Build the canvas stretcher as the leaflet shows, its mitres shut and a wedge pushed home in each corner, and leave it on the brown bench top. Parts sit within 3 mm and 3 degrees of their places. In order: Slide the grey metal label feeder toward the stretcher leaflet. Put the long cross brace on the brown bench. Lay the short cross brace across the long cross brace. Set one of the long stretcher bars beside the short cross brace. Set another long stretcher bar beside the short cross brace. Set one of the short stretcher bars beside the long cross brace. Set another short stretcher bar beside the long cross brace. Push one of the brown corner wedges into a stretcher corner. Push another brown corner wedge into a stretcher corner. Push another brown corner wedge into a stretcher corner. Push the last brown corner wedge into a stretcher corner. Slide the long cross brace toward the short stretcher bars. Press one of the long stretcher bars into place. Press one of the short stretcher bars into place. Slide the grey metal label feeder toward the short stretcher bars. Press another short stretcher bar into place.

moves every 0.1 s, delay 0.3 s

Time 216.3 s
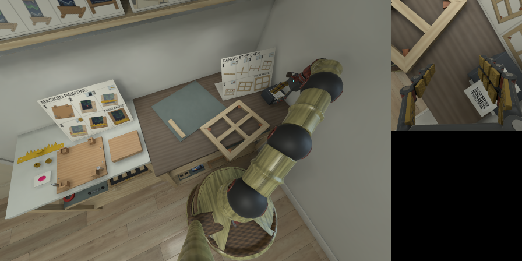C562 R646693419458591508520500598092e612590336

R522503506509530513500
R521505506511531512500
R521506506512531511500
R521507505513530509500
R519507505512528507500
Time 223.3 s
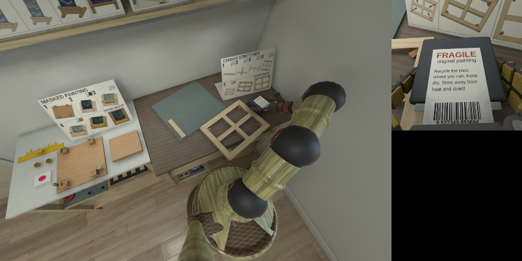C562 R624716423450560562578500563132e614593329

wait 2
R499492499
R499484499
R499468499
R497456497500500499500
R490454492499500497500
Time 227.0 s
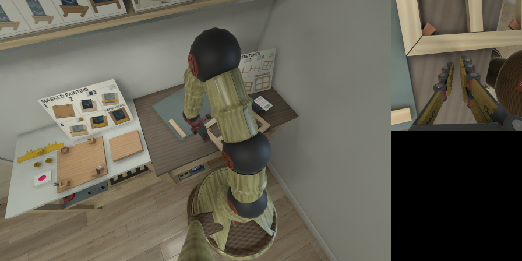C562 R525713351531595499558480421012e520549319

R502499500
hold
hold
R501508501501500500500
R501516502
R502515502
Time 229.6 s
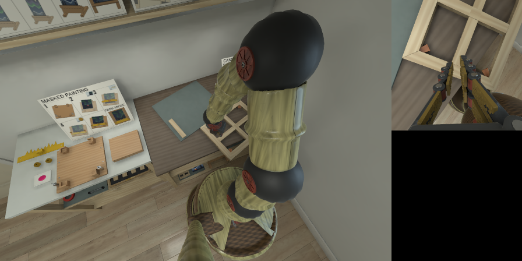C562 R548693352524594526591487460016e540533297

R539479499504474502500
R539479500504475502500
R540479501504475503500
R541478501504475503500
R542477501504474504500
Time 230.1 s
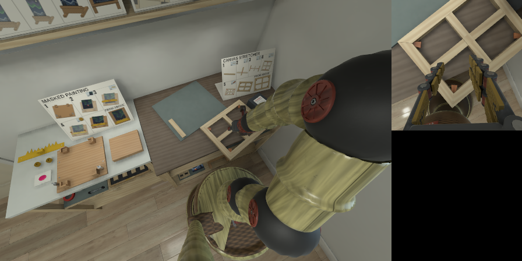C562 R569682352502591541599494508050e555529272

R547475502504471505500
R549475501503470505500
R535483500501479503500
R514493500
hold
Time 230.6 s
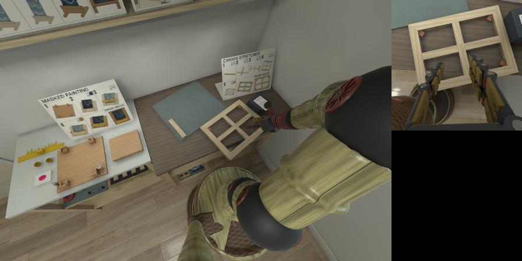C562 R591670352475587542585499553050e563530270

hold
hold
hold
hold
hold
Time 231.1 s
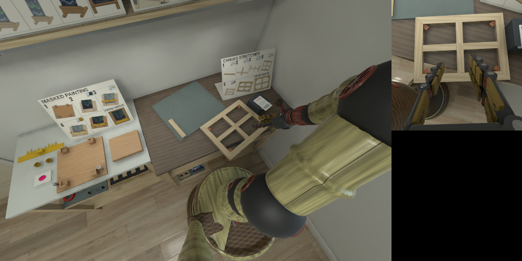C562 R596668352469587538577500563050e569531274

hold
hold
hold
hold
hold
hold
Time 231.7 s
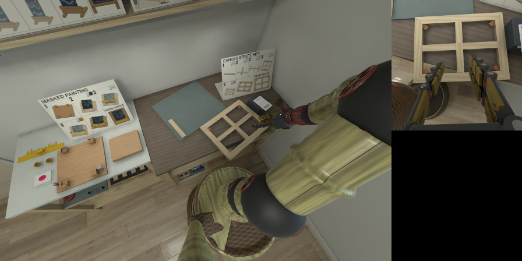C562 R596668352469587538578500563050e569531274

hold
hold
hold
hold
hold
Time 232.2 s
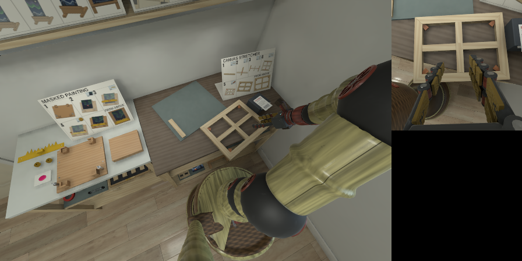C562 R596668352469587538578500563050e569531274

hold
hold
hold
hold
hold
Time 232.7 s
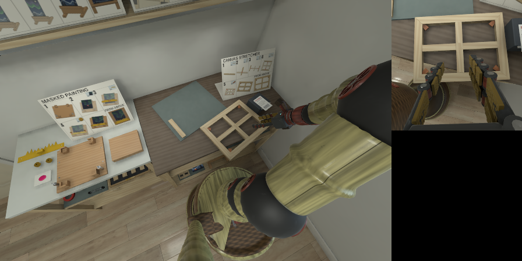C562 R597668352469587538578500563050e569531274

done
